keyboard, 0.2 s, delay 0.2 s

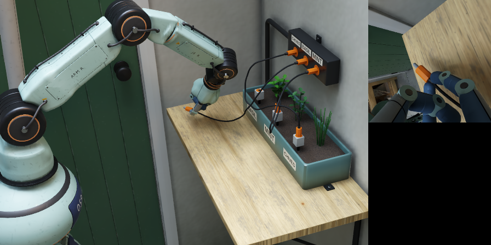R -46 929 1537, -42 82 39, 60 58 -55, 17, tips 0 27 99, 8 6 148, -11 6 149. Camera 985, -5 54 84, 100 8 0

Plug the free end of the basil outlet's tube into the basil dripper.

> d18 r24 s2 k7 q2 l2 x15
